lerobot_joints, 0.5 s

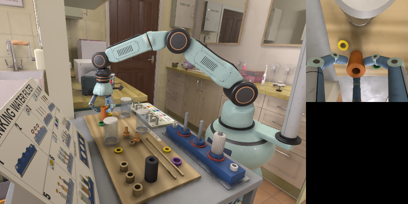R joints 33 43 63 6 67 -94, 514 -338 54, 0 0 -100, 52 86 0, 37, tips 0 -31 133, 21 12 133, -21 11 133. Torso joints 221. Base. Camera 719 475 382, -49 -82 -31, -87 50 6
{"j1.pos": 32.8, "j2.pos": 42.6, "j3.pos": 62.7, "j4.pos": 5.8, "j5.pos": 66.7, "j6.pos": -93.7, "grip.pos": 26, "thumb_x.pos": 0.0, "thumb_y.pos": -31.2, "thumb_z.pos": 133.3, "index_x.pos": 21.4, "index_y.pos": 11.7, "index_z.pos": 133.2, "middle_x.pos": -21.2, "middle_y.pos": 11.3, "middle_z.pos": 133.2, "t1.pos": 220.9, "forward.pos": 0.0, "left.pos": 0.0, "turn_left.pos": 0.0}

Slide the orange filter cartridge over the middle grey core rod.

{"j1.pos": 32.9, "j2.pos": 41.5, "j3.pos": 62.1, "j4.pos": 5.8, "j5.pos": 68.4, "j6.pos": -93.6, "grip.pos": 12, "thumb_x.pos": 0.0, "thumb_y.pos": -20.6, "thumb_z.pos": 129.1, "index_x.pos": 12.2, "index_y.pos": 6.7, "index_z.pos": 127.0, "middle_x.pos": -11.2, "middle_y.pos": 6.2, "middle_z.pos": 127.0, "t1.pos": 220.9, "forward.pos": -0.2, "left.pos": 0.1, "turn_left.pos": 0.0}
